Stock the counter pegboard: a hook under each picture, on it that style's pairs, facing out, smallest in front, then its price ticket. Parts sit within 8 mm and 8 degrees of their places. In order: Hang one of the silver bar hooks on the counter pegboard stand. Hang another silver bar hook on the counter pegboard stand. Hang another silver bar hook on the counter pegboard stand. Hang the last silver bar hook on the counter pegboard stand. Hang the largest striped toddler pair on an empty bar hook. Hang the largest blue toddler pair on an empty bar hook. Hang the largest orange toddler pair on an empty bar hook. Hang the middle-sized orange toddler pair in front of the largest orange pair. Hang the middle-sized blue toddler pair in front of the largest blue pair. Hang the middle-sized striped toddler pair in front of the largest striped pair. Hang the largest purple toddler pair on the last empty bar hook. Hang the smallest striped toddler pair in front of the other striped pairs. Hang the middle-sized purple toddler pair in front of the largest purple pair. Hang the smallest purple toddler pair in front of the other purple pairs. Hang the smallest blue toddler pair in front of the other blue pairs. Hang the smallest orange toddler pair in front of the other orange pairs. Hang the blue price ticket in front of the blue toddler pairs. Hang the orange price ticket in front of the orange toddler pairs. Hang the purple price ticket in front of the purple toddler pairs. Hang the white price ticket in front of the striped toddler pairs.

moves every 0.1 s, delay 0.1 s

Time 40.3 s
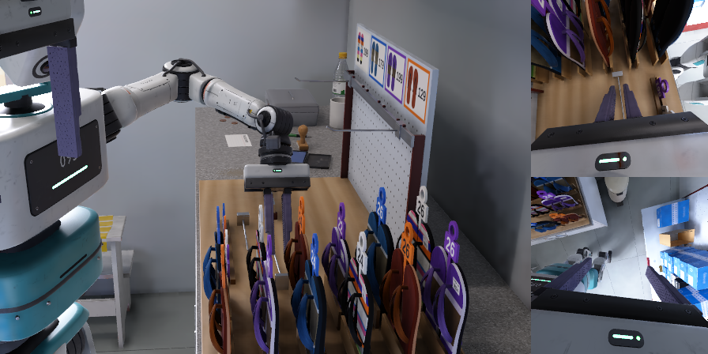C521 R442561402500600499472499404128e377529390 L510651533504584446400500492018e453586622

L501506496
L501512491
L501518487
L501520486
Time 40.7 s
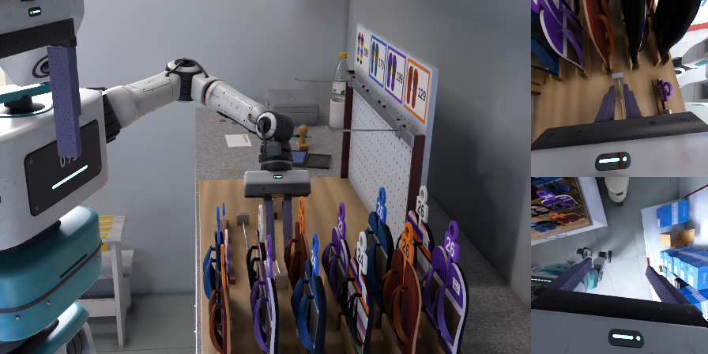C521 R442561402500600499472499404128e377529390 L510655531504584446400500492018e455585621

L501518488
L501512492
L501506496
hold
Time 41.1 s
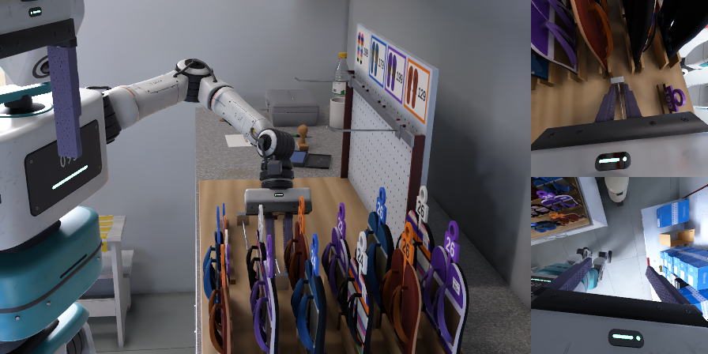C521 R442561402500600499472499404128e377529390 L510662526504584446400500492018e461585618

hold
L500501500500500500482
hold
hold
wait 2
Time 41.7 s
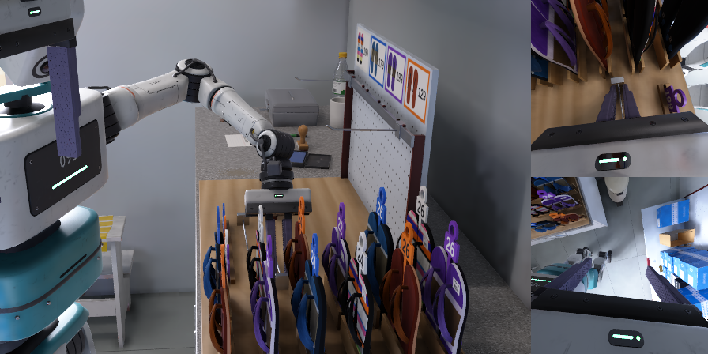C521 R442561402500600499472499404128e377529390 L510662526505584446400500492005e461585618

hold
hold
hold
L500493500
L501485501500499500500
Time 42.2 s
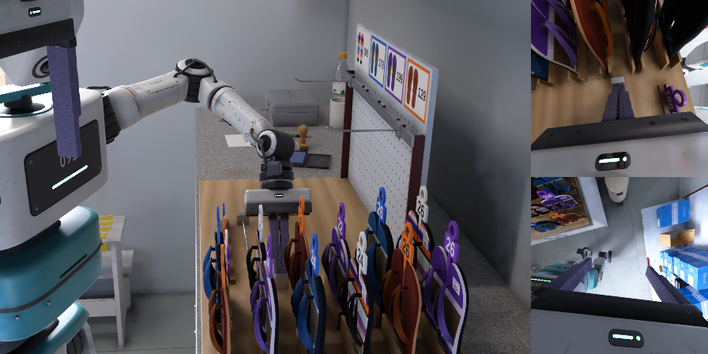C521 R442561402500600499472499404128e377529390 L510662526505584446400500492002e461585618

L505474507501494500500
L510465515501489501500
L514462522502484501500
L519462527502479502500
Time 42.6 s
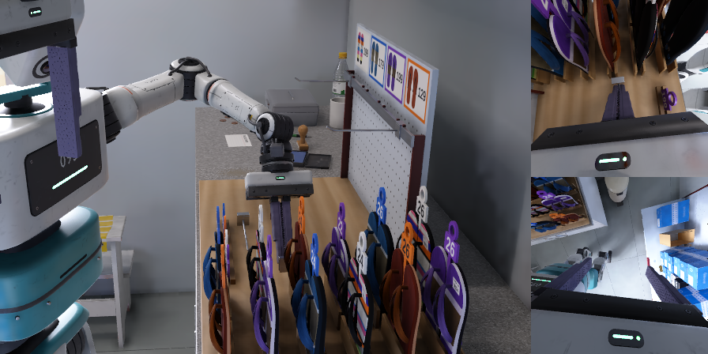C521 R442561402500600499472499404128e377529390 L513651529509585447401500483002e457584620

L521462530502477502500
L521463531503477502500
L521463530503477502500
L521462529502477501500
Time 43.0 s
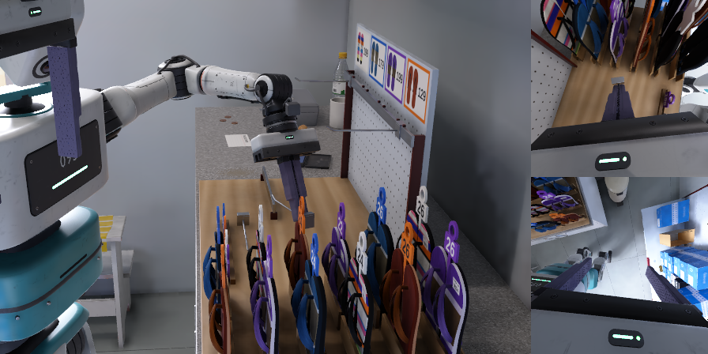C521 R442561402500600499472499404128e377529390 L521634542523587456413498451002e452584623

L521461528502477501500
L521461527502477501500
L522462527502478501500
L524462527501478501500
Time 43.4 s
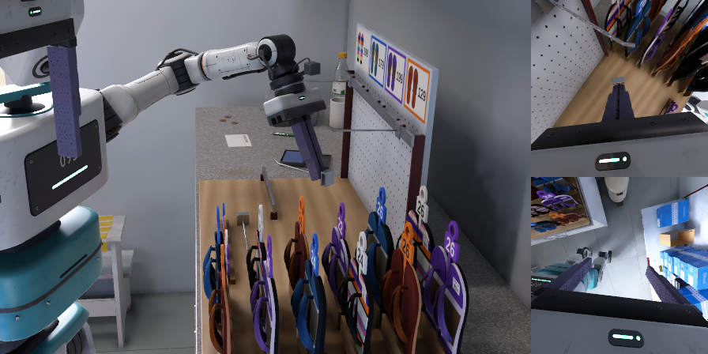C521 R442561402500600499472499404128e377529390 L531617555535588468435498424002e453581622

L525463527501477501500e512478489
L526464527502477501500e513474486
L527464527502477501500
L528466526501477501500
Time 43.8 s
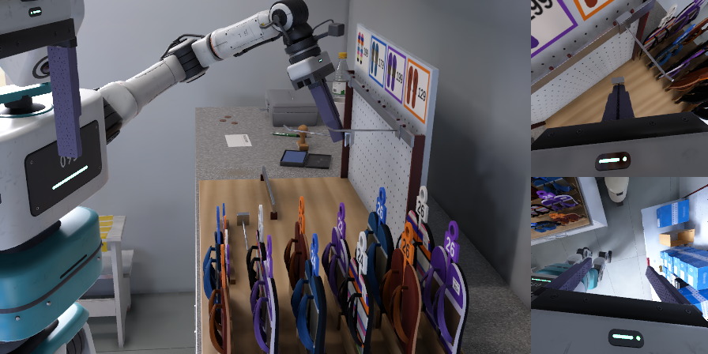C521 R442561402500600499472499404128e377529390 L542600567541590483465498406002e458572617

L528469525501477500500
L527473524501479500500
L523482518501484500500
L517491512501490500500
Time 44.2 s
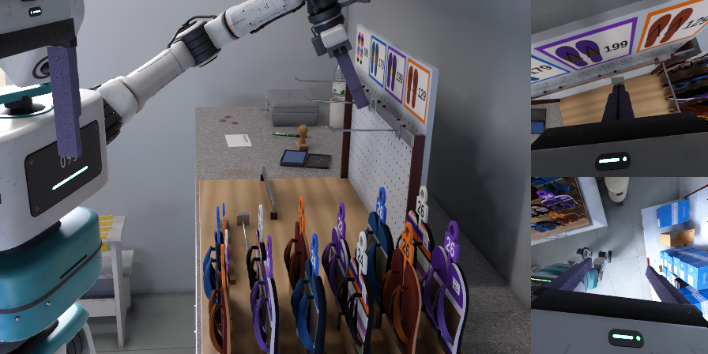C521 R442561402500600499472499404128e377529390 L554586578542591498499498400002e466561607

L510498507501495500500
L504500503
hold
hold
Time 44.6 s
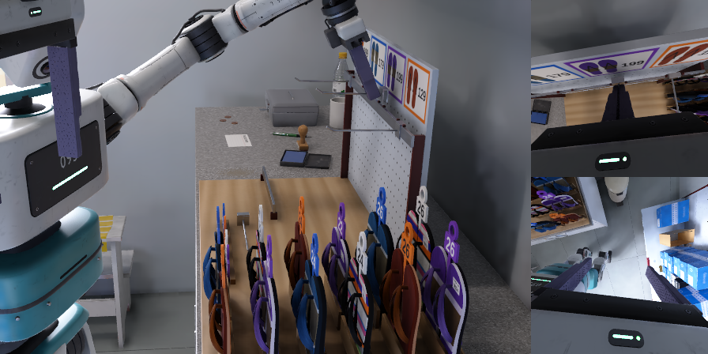C521 R442561402500600499472499404128e377529390 L559584581542591503509499400002e469558603

hold
L500501501
L500503502
L499507501
L499511500
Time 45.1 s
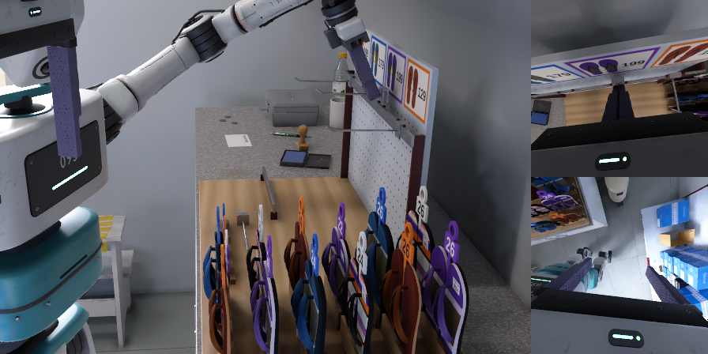C521 R442561402500600499472499404128e377529390 L559584581542591503509499400002e469559603

L500514500
L501516500
L502517500
L502512500
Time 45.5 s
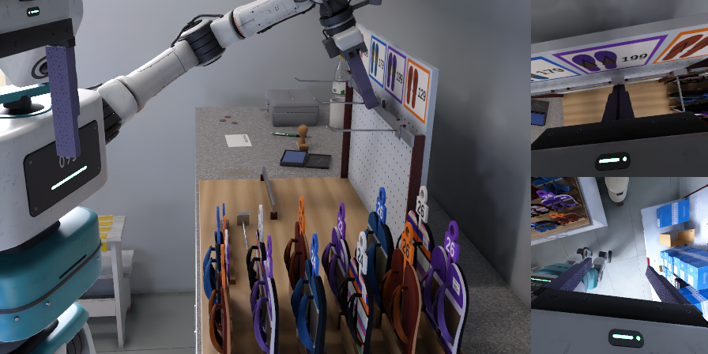C521 R442561402500600499472499404128e377529390 L558590581542591503509499400002e468561606

L502506500
hold
hold
L502502501500500500516
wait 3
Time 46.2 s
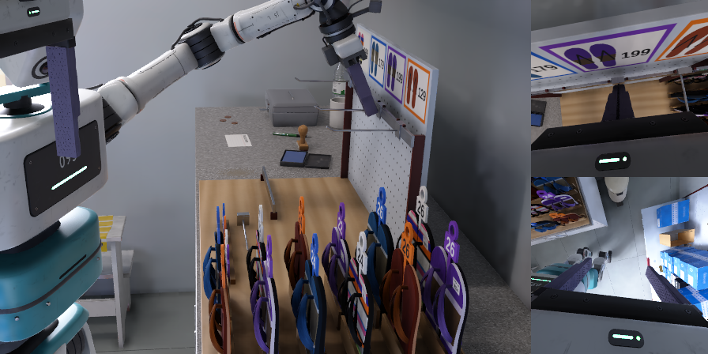C521 R442561402500600499472499404128e377529390 L558593581542591503509499400002e468563607

hold
hold
hold
hold
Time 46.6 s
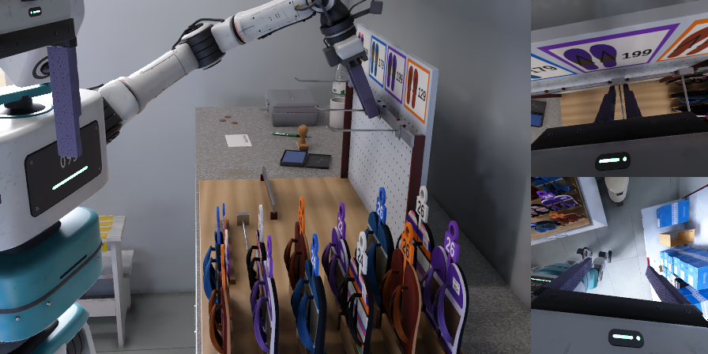C521 R442561402500600499472499404128e377529390 L559593582542591503509499400018e468563607

L497493499
L492484499
L483476496500498501500e494488499
L474475493501495502500
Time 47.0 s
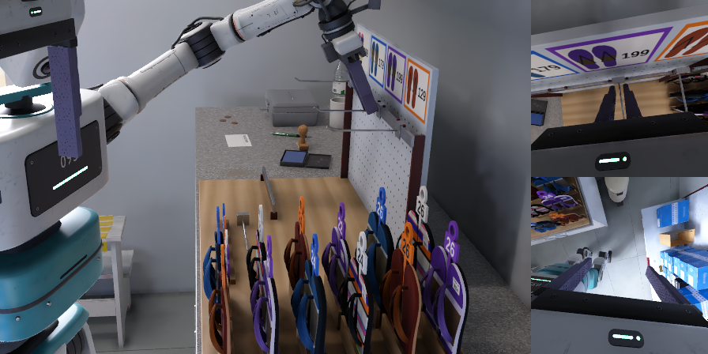C521 R442561402500600499472499404128e377529390 L557590581542591503509499400018e467562607

L463482487501489503500
L455494482501483505500
L452505480501480507500
L452513479500477508500e497493498
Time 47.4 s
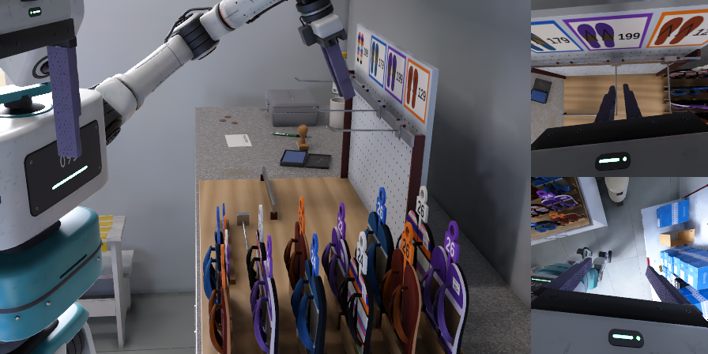C521 R442561402500600499472499404128e377529390 L542582576537592511525501403018e464558607

L456521481499473506500e495491498
L462528485498470504500e496494499
L473533490498468502500
L484536495498468499500
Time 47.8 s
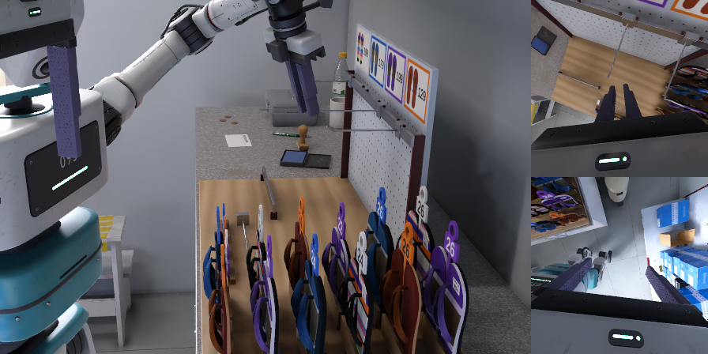C521 R442561402500600499472499404128e377529390 L523591568524595522560503420018e462555607

L492539500499468497500
L495541504500469496500
L491544506503469496500
L485546507505471498500e508506497
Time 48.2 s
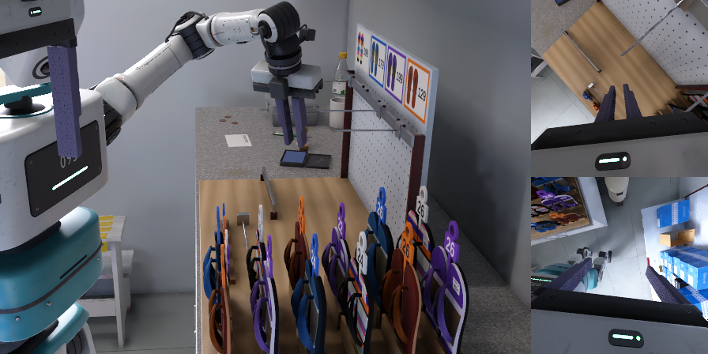C521 R442561402500600499472499404128e377529390 L518608568515594531591499458018e464558607

L477545509507475500500e507505497
L469543510509480503500e508509498
L465542511509485505500e509515499
L466541512508488506500
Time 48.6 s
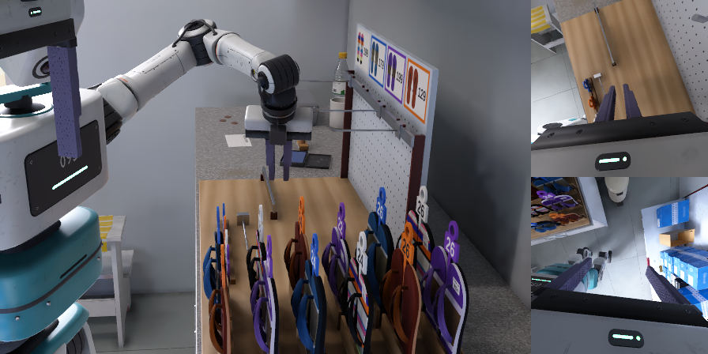C521 R442561402500600499472499404128e377529390 L506630573499589546600503497018e469564606

L470539514506491506500
L476536516504494505500
L484529514502496503500
L492520510501498501500
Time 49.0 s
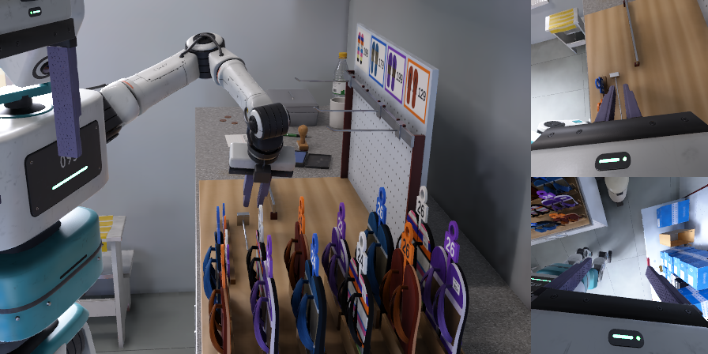C521 R442561402500600499472499404128e377529390 L495645579487584552599509509018e470569608

L497510506
L499503502
L500501500
hold
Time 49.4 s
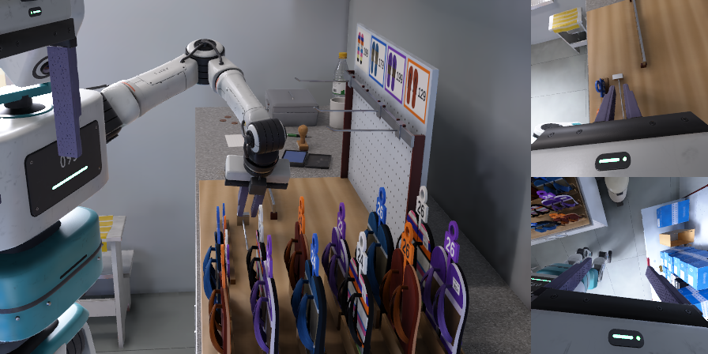C521 R442561402500600499472499404128e377529390 L492651582485583553599510511018e469572609

hold
hold
L499505503
L498512507
L497518510
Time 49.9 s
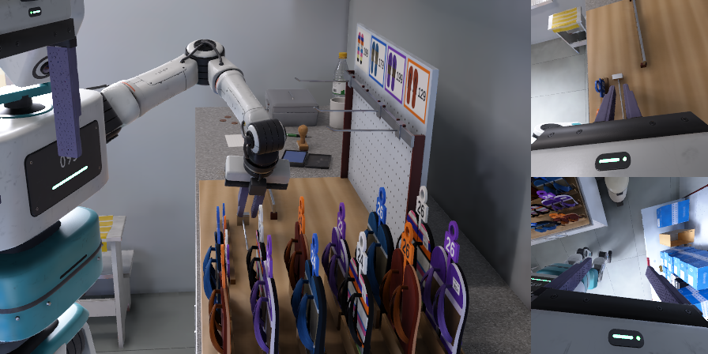C521 R442561402500600499472499404128e377529390 L492652582485584553599510511018e469573610

L496520511e496513506
L496517509e496515506
L498512507e496511505
L499506504e498505502
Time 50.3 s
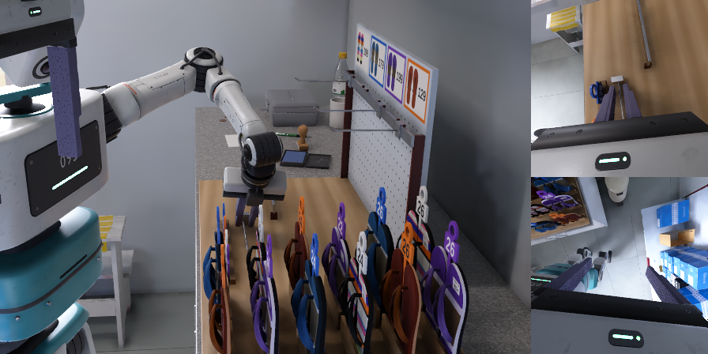C521 R442561402500600499472499404128e377529390 L491660586485583553599510511018e467578612

Le499502501
hold
L499500500500500500481
hold
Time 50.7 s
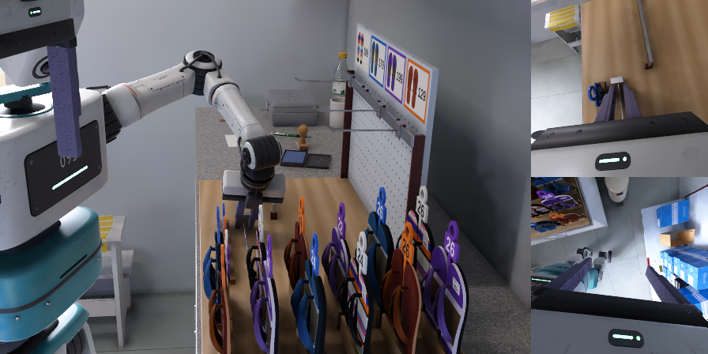C521 R442561402500600499472499404128e377529390 L491661587485583553599510511018e466579613

hold
hold
hold
hold
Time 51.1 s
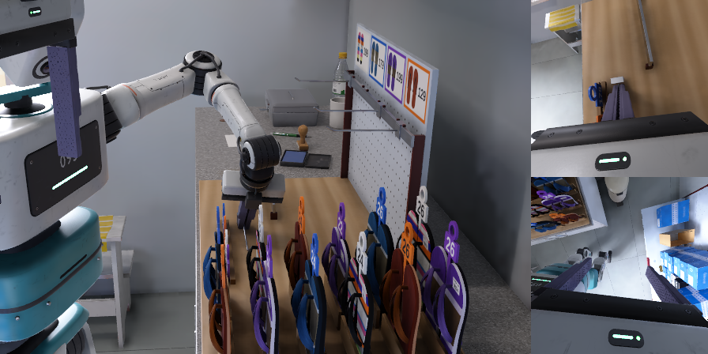C521 R442561402500600499472499404128e377529390 L490661587485584553599510511002e466579613

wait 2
L501493500
L502487500500501500500
L507483500500504500500
L514480500500508500500
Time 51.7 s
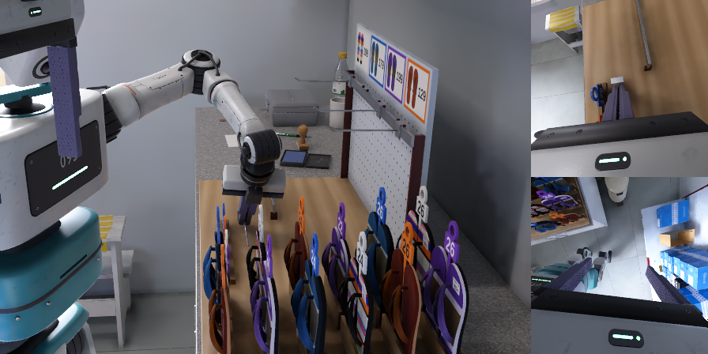C521 R442561402500600499472499404128e377529390 L491658587486584553599510510002e465579614

L526472499499514499500
L536465499498519499500
L539461500497522499500
L540460501497523499500
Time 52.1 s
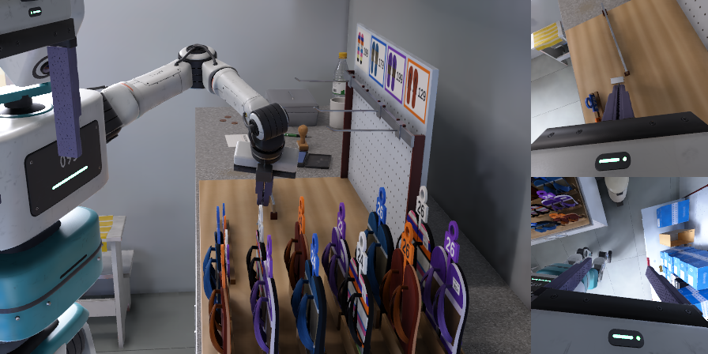C521 R442561402500600499472499404128e377529390 L504644587499585552599509486002e464576614

L538458504499524499500e493489502
L535456508500524500500
L531455513502524499500
L527455518503524499500
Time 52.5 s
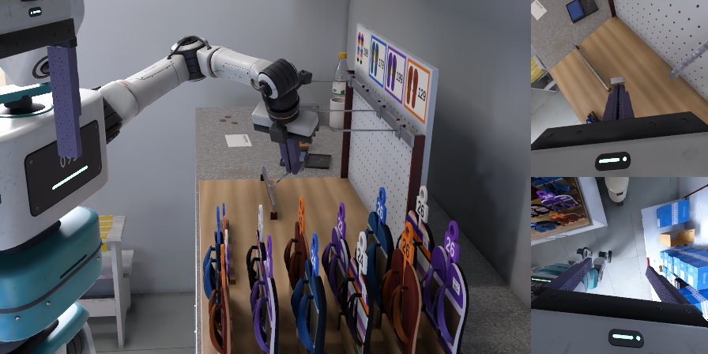C521 R442561402500600499472499404128e377529390 L520625589518586547587508452002e461572615

L523454522504525499500
L520455525504524498500
L521457526504524499500
L525459525503524501500
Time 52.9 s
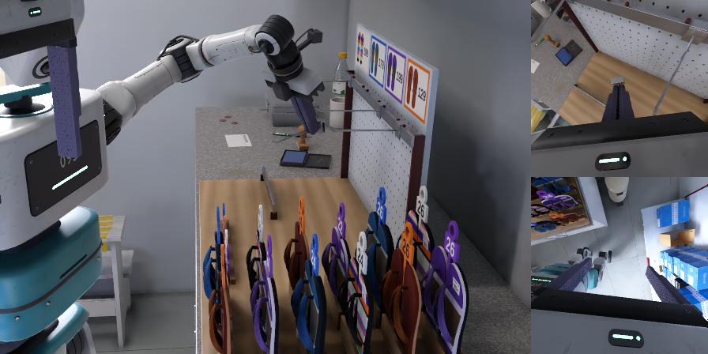C521 R442561402500600499472499404128e377529390 L532603601538583540561510421002e454574620

L530463524501524504500e499490498
L533467523500525505500e504482493
L535471522499524506500
L534475520500521507500
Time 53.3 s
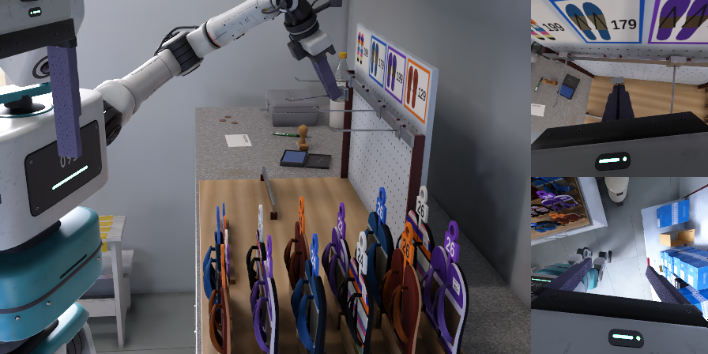C521 R442561402500600499472499404128e377529390 L544589610543587526532513406002e454569619

L529484515501516505500
L522493510501511503500
L512498505501506502500
L504500501
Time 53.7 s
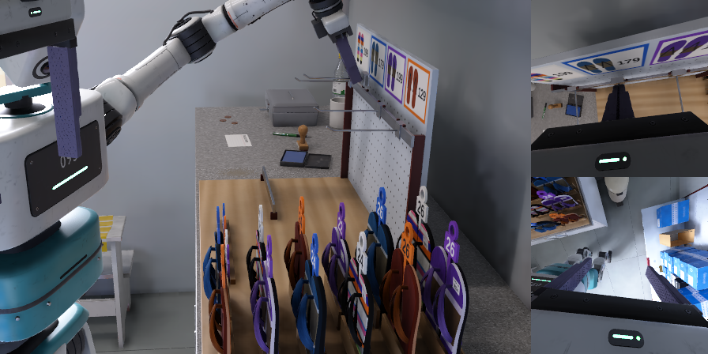C521 R442561402500600499472499404128e377529390 L555583616541590517510514401002e462560610

L501501500
hold
hold
hold
L499500500
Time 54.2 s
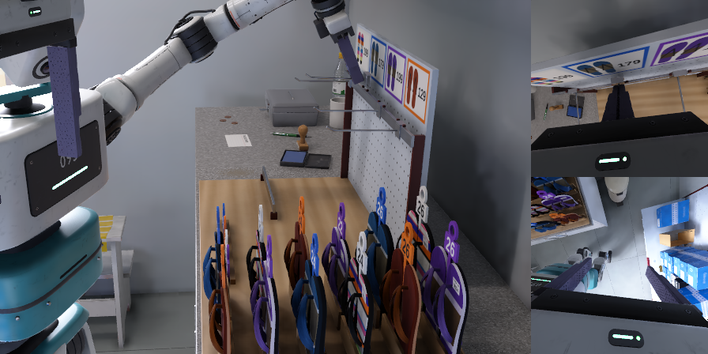C521 R442561402500600499472499404128e377529390 L556583616541590517509514401002e463560609

L499502501
L499506501
L499511501
L500514500
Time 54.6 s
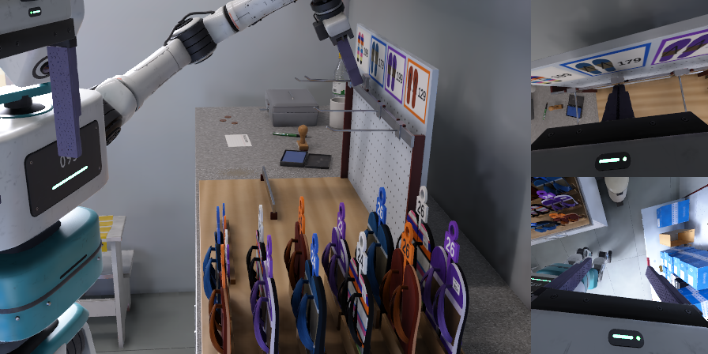C521 R442561402500600499472499404128e377529390 L555585616541590517509514401002e462561610

L500515500
L500514500
L500511500
L500506500
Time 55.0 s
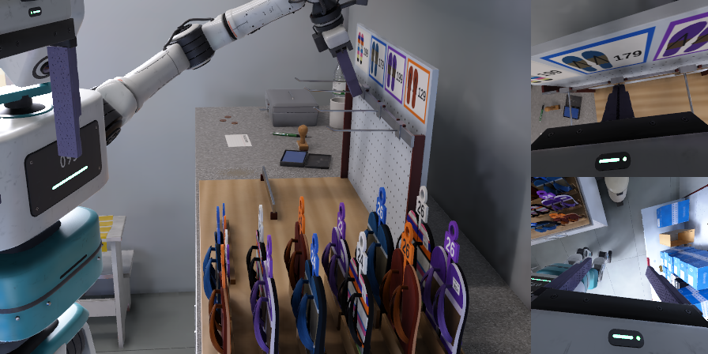C521 R442561402500600499472499404128e377529390 L555592616541590517509514401002e461565613

hold
hold
L500501500500500500516
hold
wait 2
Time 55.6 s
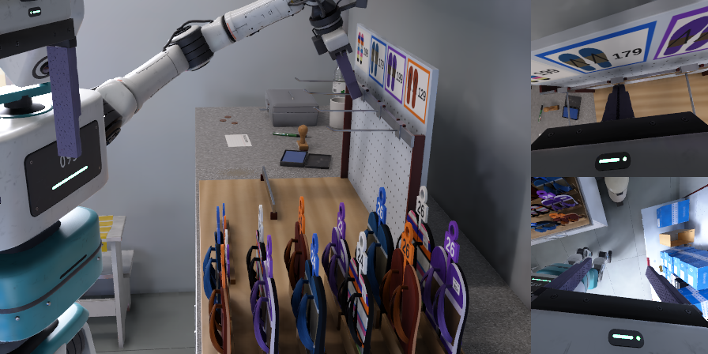C521 R442561402500600499472499404128e377529390 L555592616541590517509514401002e461565613

hold
hold
hold
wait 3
L497493499
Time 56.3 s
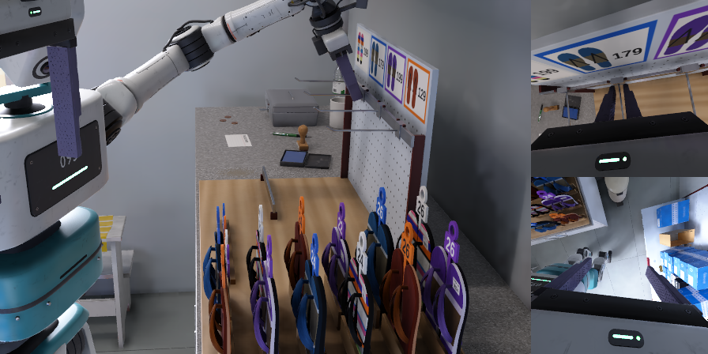C521 R442561402500600499472499404128e377529390 L555592616541590517509514401018e461565613

L494486497500500500540
L493483493500500500540
L494484487500500499540
L498488473499500498540
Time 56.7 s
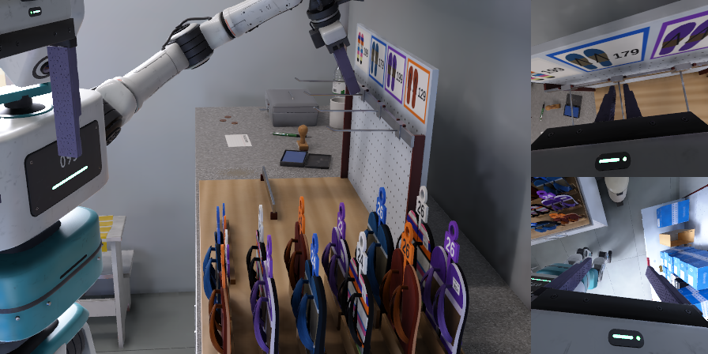C521 R442561402500600499472499404128e377529390 L553588615541590517509514401018e460564613

L501494460499500497540
L504498452499500497526e504493494
L505501449499500496500e504491493
L506502449499500496500
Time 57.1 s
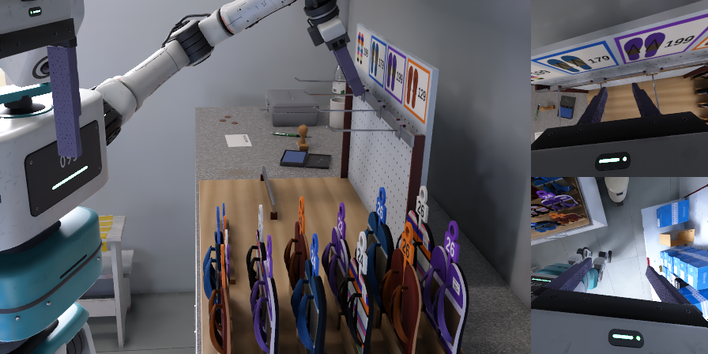C521 R442561402500600499472499404128e377529390 L553584599545588516510513401058e461561611

L506502450498500496500
L506501449498501495500
L506500448499501495500
L506498449499501495500
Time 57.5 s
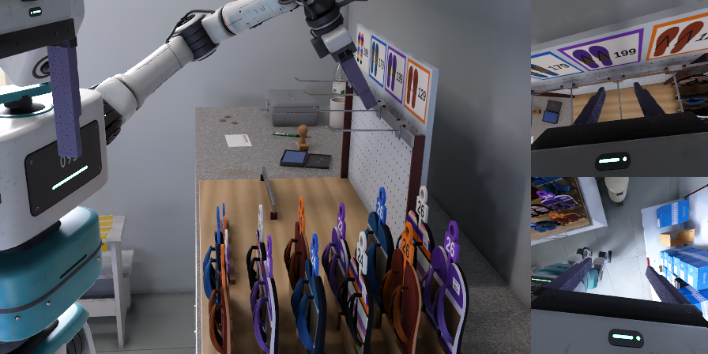C521 R442561402500600499472499404128e377529390 L555585576551585514510511401068e465558606

L506498449499502494500e510487481
L505498449499502494500
L504499449499502495500
L504504449498501496500
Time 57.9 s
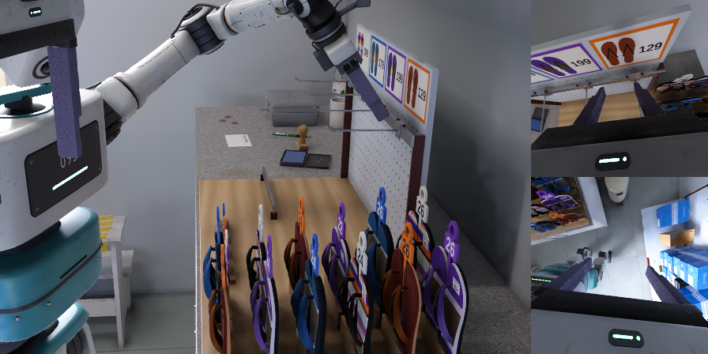C521 R442561402500600499472499404128e377529390 L557584553558580513510509401068e470553598

L503510450498501496500
L502514451498501497500
L501517452497501498500e513495473
L502521454497500499500
